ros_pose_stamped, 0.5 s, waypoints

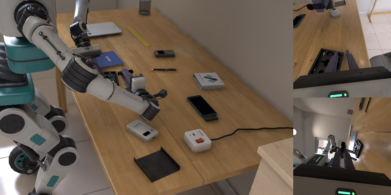R 373 -267 134, 0 100 1, 0 1 -100, 14. L 291 -120 22, 11 -70 -71, -99 -16 0, 34. Base. Camera -45 -1381 817, 35 75 -55, 92 -38 7
right_pose: {position: {x: 0.3730, y: -0.2671, z: 0.1340}, orientation: {x: -0.705, y: 0.000, z: -0.002, w: 0.709}}
right_gripper: {position: 0.0141}
left_pose: {position: {x: 0.2913, y: -0.1203, z: 0.0224}, orientation: {x: 0.702, y: -0.600, z: 0.291, w: 0.250}}
left_gripper: {position: 0.0340}
base: {forward: 0.0000, left: 0.0000, turn_left: 0.000}

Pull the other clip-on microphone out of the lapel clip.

right_pose: {position: {x: 0.3731, y: -0.2672, z: 0.1344}, orientation: {x: -0.705, y: 0.000, z: -0.002, w: 0.709}}
right_gripper: {position: 0.0001}
left_pose: {position: {x: 0.2893, y: -0.1135, z: 0.0225}, orientation: {x: 0.702, y: -0.600, z: 0.291, w: 0.249}}
